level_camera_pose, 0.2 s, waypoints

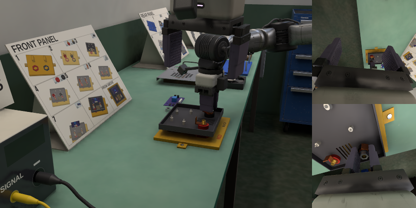R 156 347 936, 0 100 0, 52 0 86, 23. L 71 116 501, -1 100 5, -84 -4 55, 94. Camera 410, 0 34 94, 100 0 0
R539587484500600500552500586023 L518529375499600505416496555094

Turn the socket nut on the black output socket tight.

R539587484500600500503500600023 L518529375499600505416496554094
